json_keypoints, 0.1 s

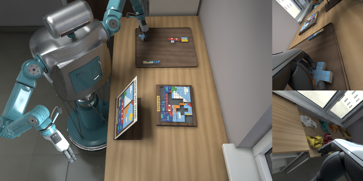R 474 -329 230, 0 0 -100, 100 0 0, 96, tips 15 -12 123, 21 106 124, 4 106 125. L -16 569 30, 0 1 -100, -98 19 0, 21, tips 16 -21 107, 17 -71 108, 7 -43 69. Base. Camera 1015 -354 1299, -45 36 -82, 65 76 -2
{"right": {"points": [473.6, -329.1, 350.4, 415.6, -329.2, 230.4, 531.6, -329.2, 230.4], "thumb": [15.0, -12.0, 123.1], "index": [21.2, 105.6, 124.3], "middle": [4.0, 106.3, 125.3]}, "left": {"points": [-15.4, 567.8, 149.6, -35.8, 572.7, 29.7, 4.3, 564.7, 29.5], "thumb": [16.4, -21.2, 106.9], "index": [16.8, -70.9, 107.6], "middle": [6.6, -43.2, 69.1]}, "base": [0.0, 0.0, 0.000]}

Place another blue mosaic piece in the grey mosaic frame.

{"right": {"points": [473.9, -329.6, 350.1, 415.9, -329.7, 230.1, 531.9, -329.7, 230.1]}, "left": {"points": [4.3, 564.9, 168.3, -8.6, 567.3, 48.3, 17.6, 563.9, 48.3], "thumb": [17.0, -26.5, 105.2], "index": [17.2, -65.7, 106.1], "middle": [6.6, -43.2, 66.1]}, "base": [-0.1, 0.0, 0.000]}
